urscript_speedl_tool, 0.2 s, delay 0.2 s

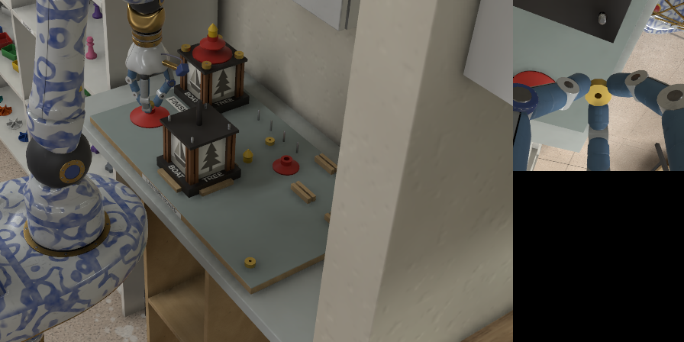R -174 1010 1506, 0 100 1, -90 0 -44, 16, tips 0 -16 146, 14 8 146, -14 8 146. Base. Camera 1173, 3 62 79, 100 -5 0

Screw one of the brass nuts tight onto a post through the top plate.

speedl(in_tool([0.076, -0.022, -0.012, -0.04, 0.01, -0.21]), a=5)
rq_move(253)
set_thumb([0.000, 0.000, 0.000])
set_index([0.000, 0.000, 0.000])
set_middle([0.000, 0.000, 0.000])
set_base([0.000, 0.000, 0.00])
